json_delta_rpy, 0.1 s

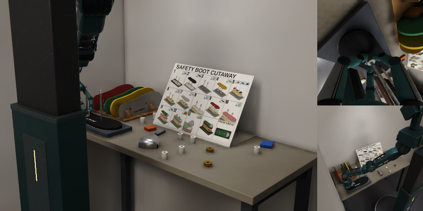R 364 413 115, 18 -46 -87, 29 -82 50, 17, tips 0 -15 152, 14 8 153, -17 10 153. Base. Camera -824 -1047 662, 73 63 -27, 65 -76 0

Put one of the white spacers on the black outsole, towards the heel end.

{"arm": {"grip": 0.11, "thumb": {"thumb_x": 0.0, "thumb_y": -1.1, "thumb_z": 0.1}, "index": {"index_x": 1.6, "index_y": 0.6, "index_z": 0.6}, "middle": {"middle_x": -2.5, "middle_y": 2.0, "middle_z": 1.0}}}
